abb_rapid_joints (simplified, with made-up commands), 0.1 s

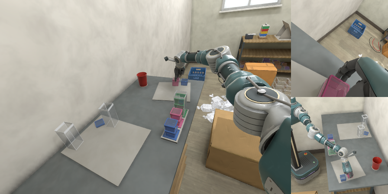R joints 80 109 -106 40 92 -49 56, 49 -899 64, 18 2 -98, -42 -90 -10, 49, tips 14 15 124, 24 79 126, 7 79 125, -10 43 56, -22 42 51. Torso joints 607. Base. Camera 339 59 577, -2 -83 -56, -99 11 -13
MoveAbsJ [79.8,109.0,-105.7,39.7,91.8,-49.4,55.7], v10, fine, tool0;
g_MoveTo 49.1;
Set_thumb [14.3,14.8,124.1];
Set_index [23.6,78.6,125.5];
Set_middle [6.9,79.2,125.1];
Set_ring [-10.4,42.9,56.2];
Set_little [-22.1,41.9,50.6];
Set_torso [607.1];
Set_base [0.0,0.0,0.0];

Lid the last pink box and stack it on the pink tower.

MoveAbsJ [78.7,109.1,-105.5,41.9,90.5,-49.2,58.5], v100, fine, tool0;
g_MoveTo 34.0;
Set_thumb [19.4,59.9,108.0];
Set_index [21.4,54.6,120.4];
Set_middle [5.9,56.9,118.0];
Set_ring [-10.7,42.4,56.0];
Set_little [-21.4,41.0,51.0];
